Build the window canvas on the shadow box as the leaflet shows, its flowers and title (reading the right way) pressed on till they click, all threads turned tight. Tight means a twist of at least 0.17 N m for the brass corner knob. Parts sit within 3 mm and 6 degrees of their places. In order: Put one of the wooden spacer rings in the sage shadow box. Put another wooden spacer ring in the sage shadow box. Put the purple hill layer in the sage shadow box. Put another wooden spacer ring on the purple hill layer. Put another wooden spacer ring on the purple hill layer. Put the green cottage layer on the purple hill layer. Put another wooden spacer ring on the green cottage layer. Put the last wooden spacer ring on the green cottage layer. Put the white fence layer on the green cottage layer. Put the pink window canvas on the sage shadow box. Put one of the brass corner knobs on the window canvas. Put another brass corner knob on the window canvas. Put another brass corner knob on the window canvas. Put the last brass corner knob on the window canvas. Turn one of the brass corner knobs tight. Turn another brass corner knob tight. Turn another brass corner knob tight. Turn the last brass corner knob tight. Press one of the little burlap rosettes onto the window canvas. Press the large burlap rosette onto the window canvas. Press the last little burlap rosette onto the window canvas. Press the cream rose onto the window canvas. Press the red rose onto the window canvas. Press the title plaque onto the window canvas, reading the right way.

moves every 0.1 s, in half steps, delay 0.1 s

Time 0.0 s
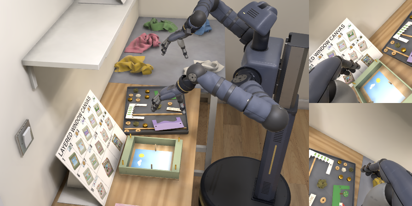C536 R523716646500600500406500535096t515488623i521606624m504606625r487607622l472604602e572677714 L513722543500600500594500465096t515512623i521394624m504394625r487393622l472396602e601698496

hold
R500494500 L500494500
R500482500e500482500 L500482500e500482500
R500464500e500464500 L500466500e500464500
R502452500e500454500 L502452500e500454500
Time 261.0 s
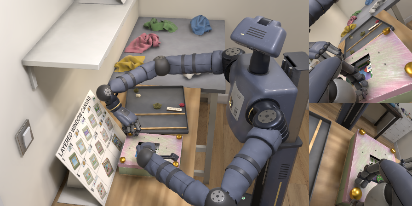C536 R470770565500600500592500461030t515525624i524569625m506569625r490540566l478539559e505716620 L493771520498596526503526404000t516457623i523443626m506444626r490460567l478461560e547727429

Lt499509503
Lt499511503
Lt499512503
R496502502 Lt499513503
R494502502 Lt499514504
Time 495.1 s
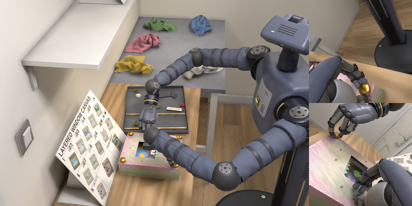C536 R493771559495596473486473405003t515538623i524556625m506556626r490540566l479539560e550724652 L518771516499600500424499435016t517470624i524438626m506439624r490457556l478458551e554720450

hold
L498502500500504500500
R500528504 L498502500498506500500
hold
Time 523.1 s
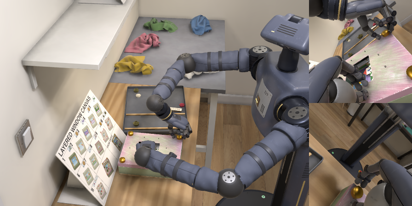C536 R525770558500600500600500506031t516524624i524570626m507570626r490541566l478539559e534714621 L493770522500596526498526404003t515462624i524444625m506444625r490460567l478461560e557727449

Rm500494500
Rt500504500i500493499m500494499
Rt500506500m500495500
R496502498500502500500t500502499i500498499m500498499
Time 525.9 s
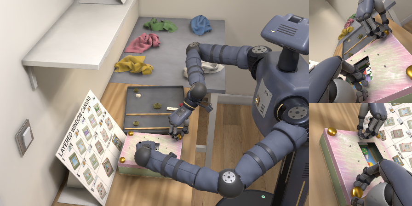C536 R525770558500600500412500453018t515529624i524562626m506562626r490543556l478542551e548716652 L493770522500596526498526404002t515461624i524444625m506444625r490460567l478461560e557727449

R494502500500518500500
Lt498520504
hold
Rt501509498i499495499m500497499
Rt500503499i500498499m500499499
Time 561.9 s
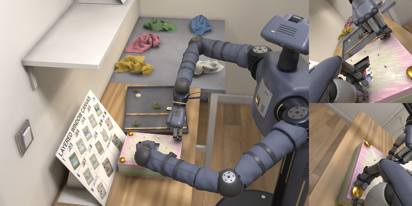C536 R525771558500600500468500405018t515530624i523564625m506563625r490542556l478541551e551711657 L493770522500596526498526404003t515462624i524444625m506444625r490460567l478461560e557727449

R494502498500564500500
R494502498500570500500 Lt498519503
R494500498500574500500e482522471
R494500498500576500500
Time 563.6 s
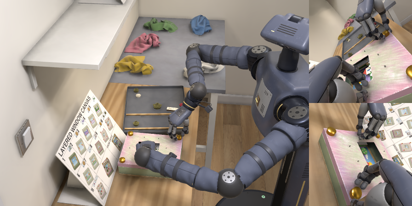C536 R524770558499600500418499443028t514525625i524568625m506567625r490543556l478541551e549716653 L493771522500596526498526404003t515462623i524444625m506444625r490460567l478461560e557727449

R496502500500430498500i500501500m500502500 Lt499518504
R494502500498436500500t501499500i500501500r500498507l501498506
R496502500498440500500i500501500 Lt499518504
R496502500500442498500r499501503l500500503 Lt499518504
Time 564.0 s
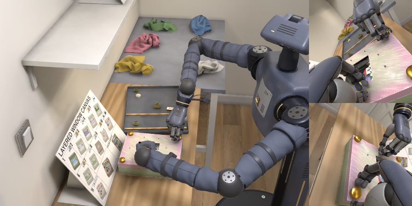C536 R524770558499600500457500410031t515524625i524569625m506570625r490542560l478540554e551710658 L493771522500596526498526404003t515462623i524444625m506444625r490460567l478461560e557727449

R496502500500442498500r500500502l500500502
R496502498500440500500r500500502
R498502498500436500500r500499503
R498502498500428500500r500499501l501500501 Lt499518504
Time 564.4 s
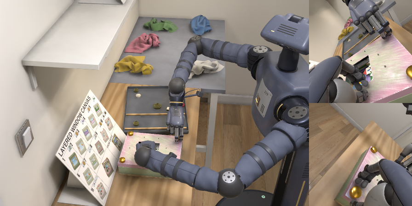C536 R524770558500600500498500400032t515524624i524570625m506570625r490541564l478539558e549710655 L493770522500596526498526404003t515461624i524444625m506444625r490460567l478461560e557727449

R496504500500420498500r500499501
R496504500500412498500e464512439
R496502498500406500500
R496502498500402500500
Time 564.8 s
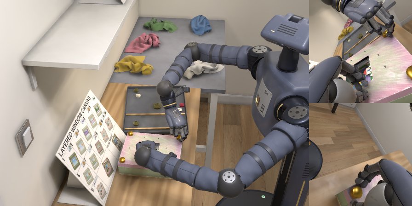C536 R525770558500600500553499415032t515523624i524570625m506570625r490540566l479539559e543714646 L493770522500596526498526404002t515461624i524444625m506444625r490460567l478461560e557727449

R496504498502402500500e466498417
R496504500502404500500
R496504500502412500500
R496506500502424500500e483494435
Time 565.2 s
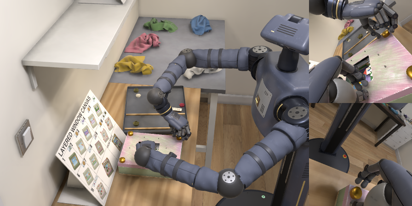C536 R525770558500600499595499470032t515523624i524570625m506570625r490540566l479539559e536714629 L493770522500596526498526404002t515461624i524444625m506444625r490460567l478461560e557727449

R494504500502452502500
Lt498519503
hold
hold
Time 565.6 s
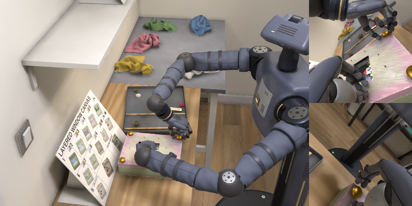C536 R525771558500600500600500507032t515523624i524570625m506570625r490540566l479539559e534713621 L493770522500596527498527404002t515461624i524444625m506444625r490460567l478461560e557727449

Rt500505500i500496500m500496500
hold
Rt500505500i500496500m500495500
Rt500505500i500495500m500495500
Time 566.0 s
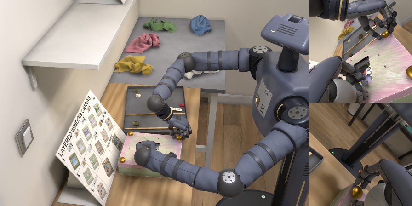C536 R524771558500600500600500506025t515527625i524567625m506567625r490540566l479539559e534713621 L493770522500596526498526404002t515461624i524444625m506444625r490460567l478461560e557727449

R496502500500502498500 Lt498519502
R496502500500504498500t500503499i500500499m500500499
R496504500500504500500t500507498i499499499m500498499r500501498l500500499
R496504500500510500500t501511497i499497499m500496498r500500497l500500497 Lt498519503
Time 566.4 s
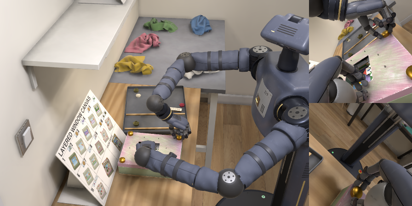C536 R524771558500600500600500505020t515529625i524564625m506564625r490540566l479539559e534713621 L493770522500596526498526404003t515461623i524444625m506444625r490460567l478461560e557727449

R498502500500536500500t501510497i499496499r500500497
R498502500500566500500t501511497i500495499m500495498r500500497l501500497e514504555 Lt498519504
R498502500500584498500r500500497
R496502500498592498500r500500497l501501498e526502578
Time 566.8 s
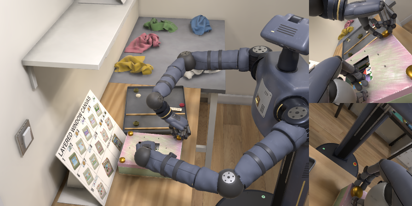C536 R524771558500600500598500479019t515530624i523564625m506564625r490540563l479539556e535714627 L493771522500596527498527404003t515462623i524444625m506444625r490460567l478461560e557727449

R496502500498596500500t502511497r500500497l500500498
R496502500500596500500
R496502498500594500500r500501497l500500498e537490573
R496502498498590500500
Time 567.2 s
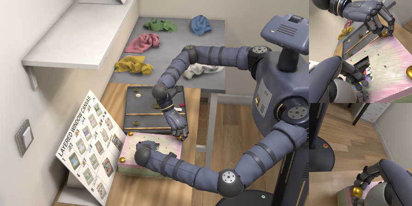C536 R524771558500600500562500422018t514531624i524564625m506564625r490540559l479540554e542714643 L493770522500596526498526404003t515462623i524444625m506444625r490460567l478461560e557727449

R496500498498584500500 Lt499518504
R496502498498576500500t502510497i499495499r499501499l500501499e523474538
R496502498498568500500 L500530494
R496502498500562498500
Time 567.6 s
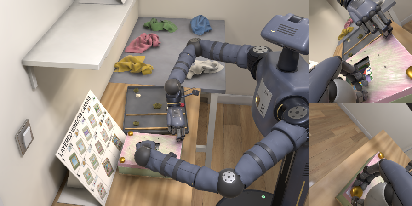C536 R524771558500600500505500400018t515530624i524564625m506563624r490541557l479540552e548710654 L493770522500596526498526404003t515462624i524444625m506444625r490460567l478461560e557727449

R496502498500558498500t502511497r500501499l500501499 Lt499518503
R494502500500556500500
R494502500500560500500
R494502498500564500500t505509498i499497499m500496499r500501499
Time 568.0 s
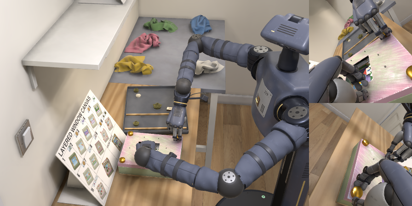C536 R525771558500600500463500407018t513530624i524563625m506563624r490542556l478541551e550708657 L493770522500596526498526404002t515461624i524444625m506444625r490460567l478461560e557727449

R494502498500570500500t505507498i499498499m500497499r500501500
R494502500500576500500t505509498i498497499 L500530498t499519503
R496502498500578500500t506510498i498496499
R498502496500572500500t506511497i499494498e471524454
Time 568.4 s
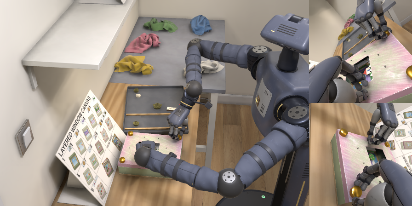C536 R524771559500600500423500436018t513530624i524564625m506562624r490543556l478542551e549713655 L493770522500596526498526404003t515461624i524444625m506444625r490460567l478461560e557727449

R498500496500544500500
R496502496t507511497 L502530494
Rt508511497
hold
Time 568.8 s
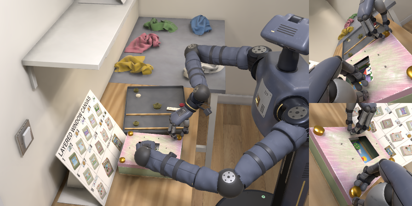C536 R524771559499600499406499465017t513530624i524563625m506562624r490543556l478542551e546717649 L493770522500596526498526404003t515462624i524444625m506444625r490460567l478461560e557727449

Rt506509498i499496499 L500530494
Rt502503500i500499500m500499500
Rt500499500i500501500m500501500
R496502496500496498500t500498500i500502500m500503500
R496502496500488498500t501497500i500503500m500504500
R496502498502458498500t501496500i500505500m500505500
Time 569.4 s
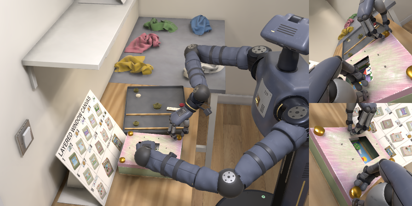C536 R524771558499600499407499464021t512528624i524565625m506563624r490543556l478542551e545716649 L493770522500596526498526404003t515462624i524444625m506444625r490460567l478461560e557727449

R496502500502428498500i500503500
R496502502500418500500r500499501l500499501e525460544 L500530498
R496502502498420500500t501499500i500501500m500502501r500500503
R496502500498432498500m500502501r500499504l500499504
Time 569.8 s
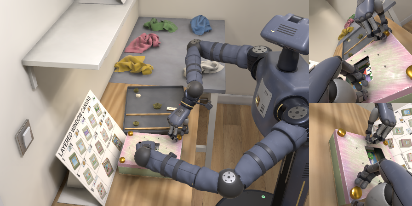C536 R524771558499600500430500429029t513524624i524569625m506567624r490543556l478541551e549712655 L493770522500596526498526404003t515461624i524444625m506444625r490460567l478461560e557727449

R494504500500448498500t502499500m500502501r500499503
R494504498500470500500r500497504l501499506
Rm500501500r500498504
R498502500l501499504
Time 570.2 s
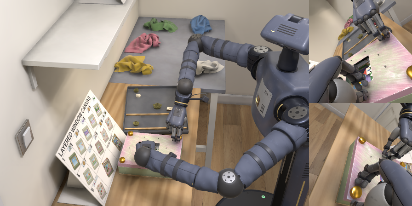C536 R524771558499600500462500408031t515524624i524570625m506570625r490541561l478540555e550707657 L493770522500596526498526404003t516462624i524444625m506444625r490460567l478461560e557727449

Rr500500502
Rt500504500i500497500m500496500r500500503
Rt500511500i500489500m500489500 Lt498518503
Rt501510498i499496499m500496499r500501500
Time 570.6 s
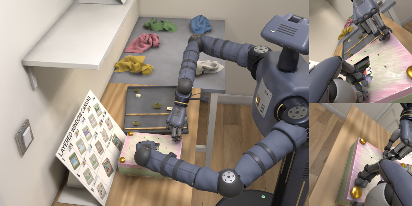C536 R524771558499600500463500407030t515524624i524569625m506569625r490540565l479539559e550707657 L493770522500596526498526404003t516462624i524444625m506444625r490460567l478461560e557727449

Rt500501500i499499500m500498500r500501500
Rt501509498i499495499m500495499
Rt502524491i498486496m499487495r500500498l500500498 L502530494
Rt505538482i497479492m499481491r500500497
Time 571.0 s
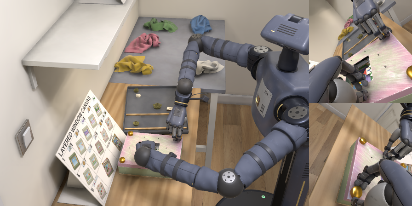C536 R525771558499600500462500407020t515529624i524565625m506564625r490540566l479539559e550707657 L493770522500596526498526404003t515462624i524444625m506444625r490460567l478461560e557727449

R496502498t505540480i497479492m499481490l501500497
R496502498500502500500r500500497
R496502498500504498500t504532486i497482494m499484493r500500497l501501497
R496502498500506498500i496483494m498485493 Lt499519504
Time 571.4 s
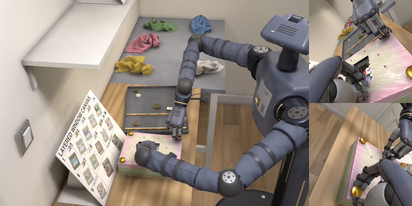C536 R524771558499600500462500408016t515531624i525562625m507562625r490540562l479539556e550707657 L493770522500596526498526404002t515461623i524444625m506444625r490460567l478461560e558727449

R496502496500510500500t505535484i496482493m498483492r500500497l500500498
R496502498500516500500t505530487i496484494m499486494l500500498
R496502498500522500500t506532486i496483494m500487494r500501497l500500498 L500530496
R496502498500526500500t506534484i496482493m500485493l500501498
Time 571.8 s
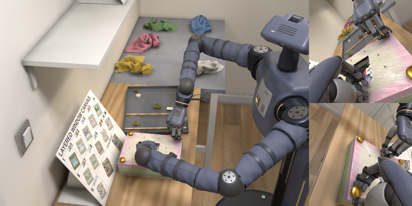C536 R524771558500600500455500411015t513531624i525562625m505561625r491540559l479540554e550708657 L493770522500596526498526404002t515461624i524444625m506444625r490460567l478461560e558727449

R496502498500518500500t507533485m500485493
Ri497483493m500486493r499501499l500501499
Rt508532486l500501499
Rt508531487i496484494r499501499
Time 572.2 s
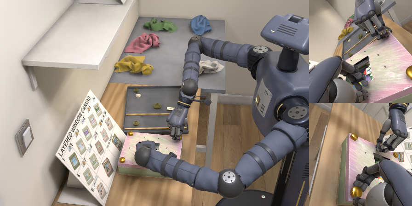C536 R525771558499600500444499417015t512531624i525562625m506561625r490542557l478541551e550709657 L493770522500596526498526404002t515461624i524444625m506444625r490460567l478461560e558727449

L500530498
R496502498500502498500
R494502500500504498500t509530487m499487494r500501499
R494502500500504500500
R496502498500504500500
R494502498500506500500
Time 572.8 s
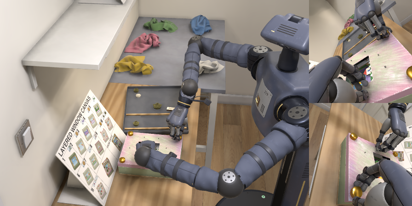C536 R525771558500600499443499418015t513531624i524562625m505561625r490543556l478541551e550709657 L493770522500596526498526404003t515462624i524444625m506444625r490460567l478461560e557727449

hold
R494502500500504500500
R494502500500504500500t509531487 Lt499519502
R494502498500506500500
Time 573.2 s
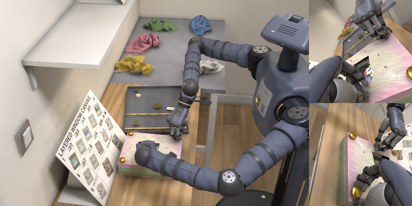C536 R525771558499600499441499419015t513531624i524562625m505561625r490543556l478541551e550710657 L493770522500596526498526404003t515462624i524444625m506444625r490460567l478461560e557727449

hold
R494502500500504498500 Lt499518503
R494502498502504498500 L500530494
R494502498502506500500
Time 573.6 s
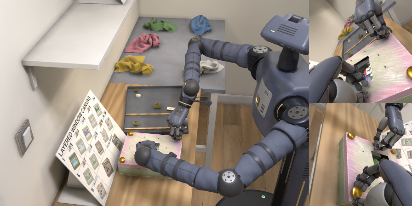C536 R525771558500600499439499421016t513531624i524562625m505561625r490543556l478541551e550710657 L493770522500596526498526404004t515463623i524444625m506444625r490460567l478461560e557727449

hold
R494502498500504500500 Lt499517503
R494502498500506500500 Lt500517504
Rt510531487 Lt500516504
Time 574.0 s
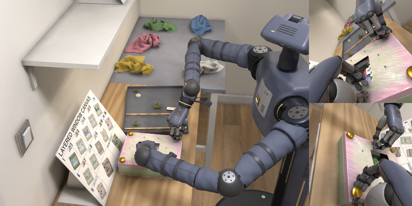C536 R525771558500600500437500423016t513531624i524562625m505561625r490543556l478541551e550711656 L493770522500596526498526404004t515463623i524444625m506444625r490460567l478461560e557727449

R494502500500504500500
R494502500500504500500
R494502498500506500500
R494502498500506498500
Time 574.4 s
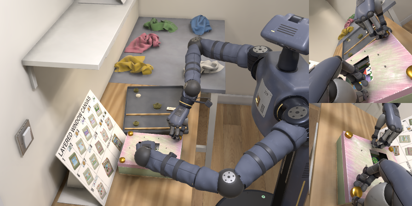C536 R525771558499600500435499424016t514531624i524562625m505561625r490543556l478541551e550711656 L493770522500596526498526404002t515461624i524444625m506444625r490460567l478461560e557727449

R494502500500506498500
hold
R494502500500504500500
R494502500500506500500
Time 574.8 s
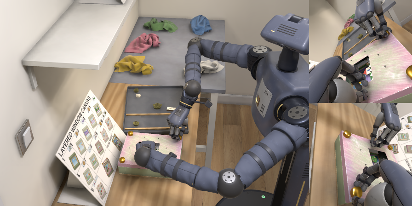C536 R525771558500600500432500426016t514531624i524562625m505561625r490543556l478541551e550711656 L493770522500596526498526404002t515461624i524444625m506444625r490460567l478461560e557727449

Lt499518503
R494502500500504500500
R494502500500506500500
hold
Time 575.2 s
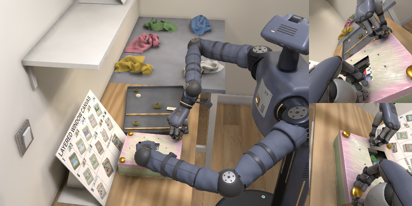C536 R525771558500600499431499428016t514531624i524562625m505561625r490543556l478541551e550712656 L493770522500596526498526404002t515461624i524444625m506444625r490460567l478461560e557727449

R494502500500506500500
hold
R494502500502506500500 Lt499519503
hold
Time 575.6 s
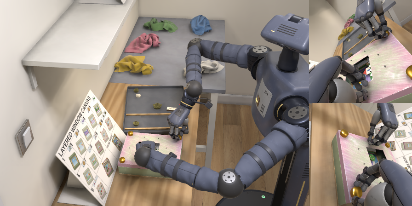C536 R525771558500600499428499430016t514531624i524562625m505561625r490543556l478541551e550712656 L493770522500596526498526404002t515461624i524444625m506444625r490460567l478461560e557727449

R494502500500504500500
Lt499519504
Ri497483493
R494502498
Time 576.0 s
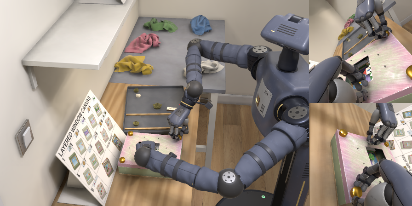C536 R525771558499600499427499432016t514531624i524562625m505561625r490543556l478541551e550712655 L493770522500596526498526404003t515462624i524444625m506444625r490460567l478461560e557727449

hold
hold
R494502498500504500500
hold
R494502498500506498500
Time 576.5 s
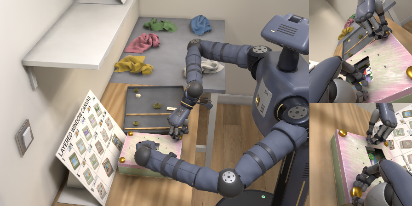C536 R525771558499600500426499433015t514531624i525561625m505561625r490543556l478541551e549713655 L493770522500596526498526404003t515462624i524444625m506444625r490460567l478461560e557727449

hold
R494502498500504500500 Lt499518503
R494502500500506500500
hold
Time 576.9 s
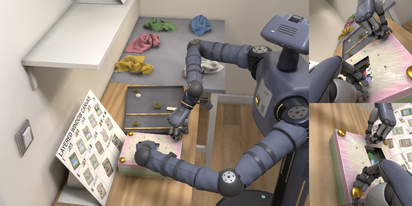C536 R525771558500600500425499434015t514531624i525561625m505561625r490543556l478541551e549713655 L493770522500596526498526404003t515462624i524444625m506444625r490460567l478461560e557727449

R494502498500506500500
hold
R494502498500504500500
hold
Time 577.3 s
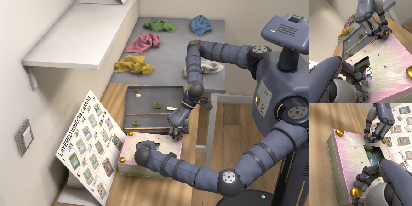C536 R524771558499600500423499437015t514531624i525562625m505560625r490543556l478541551e549713654 L493770522500596526498526404003t515462624i524444625m506444625r490460567l478461560e557727449

R496502498i496482493
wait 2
R496502498500504498500
hold
R496502498500504500500
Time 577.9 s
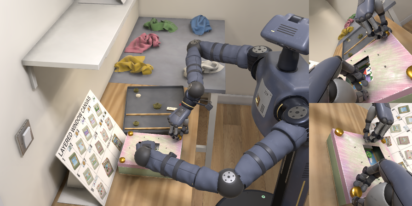C536 R525771558500600499422499438015t514531624i525562625m505560625r490543556l478541551e549714654 L493770522500596526498526404003t515462624i524444625m506444625r490460567l478461560e557727449

R496502498500504500500t510530487m501489495
R496502498500506500500e496494498
hold
R496502498500504500500
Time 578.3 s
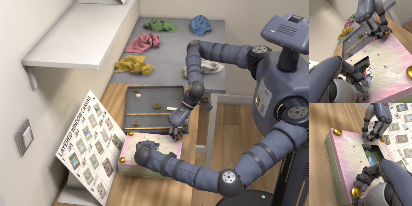C536 R524771558499600499420499440015t514531624i525562625m506560625r490543556l478541551e549713654 L493770522500596526498526404003t515462624i524444625m506444625r490460567l478461560e557727449

R496502498500504498500t511530487m499489495
R496502498500504498500m499490495
R496502498500504500500
R496502498500504500500
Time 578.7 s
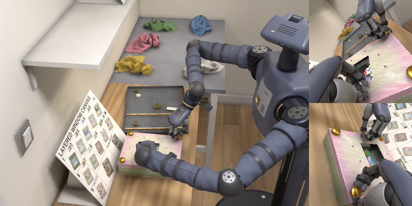C536 R524771558500600499419499442015t514531624i525562625m506560625r490543556l478541551e548713654 L493770522500596526498526404003t515462624i524444625m506444625r490460567l478461560e557727449

hold
hold
R496502498500502500500
R496502498500504500500t512531486i496481492m500489495
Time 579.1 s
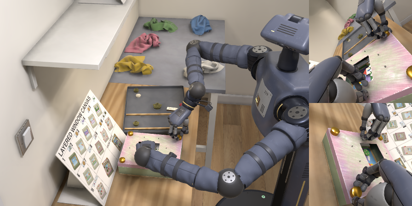C536 R524771558500600499418499443015t514531624i525562625m506560624r490543556l478541551e548713653 L493770522500596526498526404003t515462624i524444625m506444625r490460567l478461560e557727449

hold
R496502498502506500500
hold
R496502498500506498500
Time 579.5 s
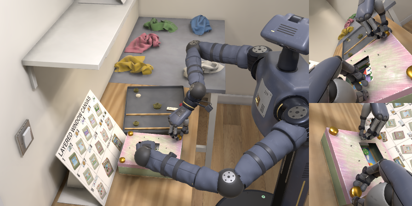C536 R524771558499600500416499446015t514531624i526562625m506560625r490543556l478541551e548714653 L493770522500596526498526404003t515462624i524444625m506444625r490460567l478461560e557727449

hold
R496502496500504500500
R496502496500506500500
hold
